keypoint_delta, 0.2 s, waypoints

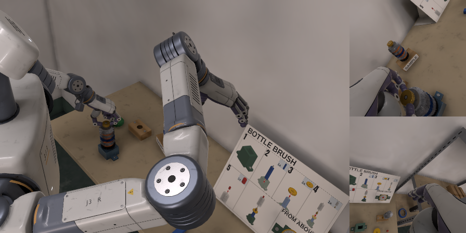R 119 704 821, 0 100 0, 99 0 12, 96, tips 15 -12 123, 21 106 124, 4 106 125, -13 107 122, -28 104 102. L -228 1171 1304, -2 100 0, -99 -1 -15, 13, tips 18 -28 107, 17 -65 108, 7 -45 63, -10 -43 56, -22 -42 51. Base. Camera 2116, 2 65 76, 100 -3 0

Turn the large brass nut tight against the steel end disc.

R500500500 L501499500515500508490500493t499495498i501508497m500500500r500500500l500500500 B500500500
